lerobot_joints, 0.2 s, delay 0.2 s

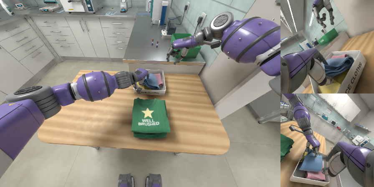R joints 105 44 -73 66 118 -65 -56, 621 -177 1016, 7 19 -98, 34 92 20, 14, tips 15 26 125, 16 67 125, 7 43 74, -10 40 66. L joints 87 29 -84 91 18 -33 56, 607 -34 877, 33 -23 -91, -75 53 -41, 26, tips 15 -18 124, 15 -76 126, 6 -43 74, -10 -41 66. Torso joints 434. Base. Head 0 52. Camera 161 0 1310, 62 0 -78, 0 -100 0
{"right_j1.pos": 105.2, "right_j2.pos": 43.5, "right_j3.pos": -72.6, "right_j4.pos": 65.6, "right_j5.pos": 117.6, "right_j6.pos": -65.4, "right_j7.pos": -56.3, "right_grip.pos": 14, "right_thumb_x.pos": 14.9, "right_thumb_y.pos": 26.4, "right_thumb_z.pos": 124.7, "right_index_x.pos": 15.5, "right_index_y.pos": 66.7, "right_index_z.pos": 125.5, "right_middle_x.pos": 6.6, "right_middle_y.pos": 43.4, "right_middle_z.pos": 74.5, "right_ring_x.pos": -9.9, "right_ring_y.pos": 40.2, "right_ring_z.pos": 66.1, "left_j1.pos": 87.4, "left_j2.pos": 28.9, "left_j3.pos": -84.3, "left_j4.pos": 90.8, "left_j5.pos": 18.2, "left_j6.pos": -33.3, "left_j7.pos": 55.7, "left_grip.pos": 27, "left_thumb_x.pos": 14.9, "left_thumb_y.pos": -18.4, "left_thumb_z.pos": 124.3, "left_index_x.pos": 15.2, "left_index_y.pos": -75.5, "left_index_z.pos": 125.5, "left_middle_x.pos": 6.1, "left_middle_y.pos": -43.4, "left_middle_z.pos": 74.3, "left_ring_x.pos": -10.2, "left_ring_y.pos": -40.5, "left_ring_z.pos": 65.7, "t1.pos": 433.5, "forward.pos": 0.0, "left.pos": 0.0, "turn_left.pos": 0.0, "pan.pos": -0.1, "tilt.pos": 51.7}

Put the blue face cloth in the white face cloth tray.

{"right_j1.pos": 105.2, "right_j2.pos": 43.5, "right_j3.pos": -72.6, "right_j4.pos": 65.6, "right_j5.pos": 117.6, "right_j6.pos": -65.4, "right_j7.pos": -56.2, "right_grip.pos": 15, "right_thumb_x.pos": 15.0, "right_thumb_y.pos": 26.2, "right_thumb_z.pos": 124.7, "right_index_x.pos": 15.4, "right_index_y.pos": 67.0, "right_index_z.pos": 125.5, "right_middle_x.pos": 6.6, "right_middle_y.pos": 43.3, "right_middle_z.pos": 74.5, "right_ring_x.pos": -9.9, "right_ring_y.pos": 40.1, "right_ring_z.pos": 66.2, "left_j1.pos": 87.3, "left_j2.pos": 29.5, "left_j3.pos": -84.3, "left_j4.pos": 91.6, "left_j5.pos": 18.3, "left_j6.pos": -33.4, "left_j7.pos": 55.7, "left_grip.pos": 28, "left_thumb_x.pos": 14.8, "left_thumb_y.pos": -18.2, "left_thumb_z.pos": 124.5, "left_index_x.pos": 15.1, "left_index_y.pos": -76.0, "left_index_z.pos": 125.5, "left_middle_x.pos": 6.1, "left_middle_y.pos": -43.1, "left_middle_z.pos": 74.6, "left_ring_x.pos": -10.2, "left_ring_y.pos": -40.5, "left_ring_z.pos": 65.8, "t1.pos": 433.4, "forward.pos": -0.1, "left.pos": 0.2, "turn_left.pos": 0.0, "pan.pos": -0.1, "tilt.pos": 51.7}
